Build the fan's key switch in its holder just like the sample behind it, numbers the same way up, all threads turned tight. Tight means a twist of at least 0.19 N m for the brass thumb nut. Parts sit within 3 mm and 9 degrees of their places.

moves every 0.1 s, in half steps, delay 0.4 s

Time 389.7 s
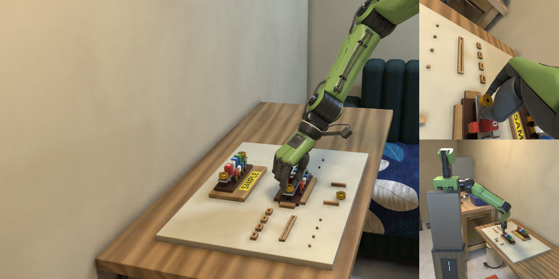C520 R544650571486598511422496438011t515528624i515563626m506544573r490540565e608553616

R495504502480550487500m500500497r500500497
R495504502474576485500
R496504500483588490500t502512497i502488497m500500497r500501497
R497504498493592496500t503507498i501492498m500500497
R499504497501594498500t504509498i501491498r500501498
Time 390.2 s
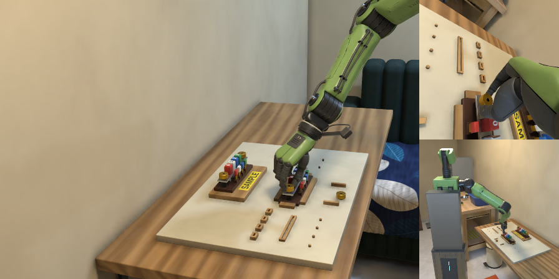C520 R544650571488599510418496442009t515529624i515563625m506544569r490540561e608553616

R500504496503594499500t504511497i501490497m500501497r500501499
R500504496503594499500t505513497i502488497r500501499
R502504497502592501500t504514497i502487496r500501499
R502504497501592503500t504514496i502486495r500501499
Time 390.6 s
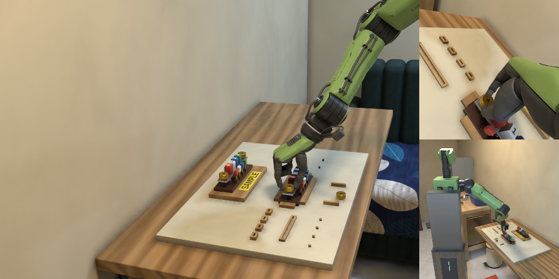C520 R544650572498600501400498500010t513529624i516562625m506544565r490541558e611559613

R505504496497592510500
R505504496495592518500
R505504496495570518500
R503504495499534511500
